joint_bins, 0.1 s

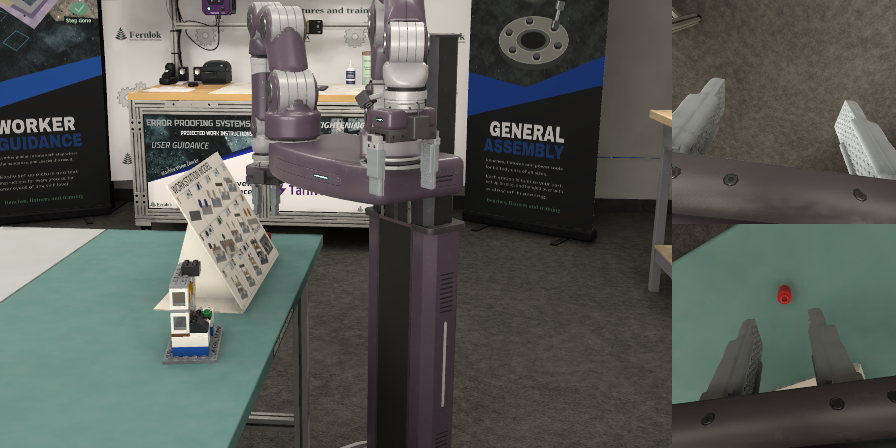R joints 106 25 47 105 3 3 -145, -15 -452 847, 1 1 -100, -58 82 0, 40. L joints 56 -8 27 116 0 45 33, 218 417 1090, 1 0 -100, -100 2 -1, 94. Torso joints 760. Base. Camera 1051 1455 1360, -54 -80 -25, -83 56 0

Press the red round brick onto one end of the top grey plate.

128 138 126 125 119 123 137 110 128 128 128 128 128 128 128 255 128 128 128 128
